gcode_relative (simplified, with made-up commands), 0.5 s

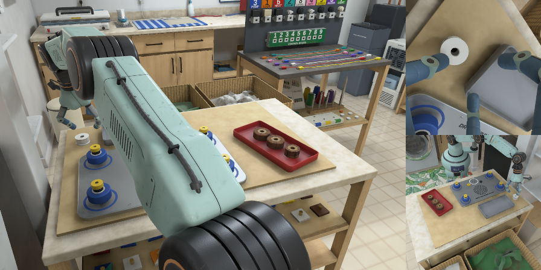R 626 386 86, 31 1 -95, 50 -85 16, 65, tips 0 -40 143, 35 21 143, -35 20 143. Base. Camera -225 36 524, 86 -3 -50, -3 -100 0

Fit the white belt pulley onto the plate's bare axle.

G91 G1 X9.8 Y19.1 Z-25.0 A0.1 B-2.0 C0.3 S65.4
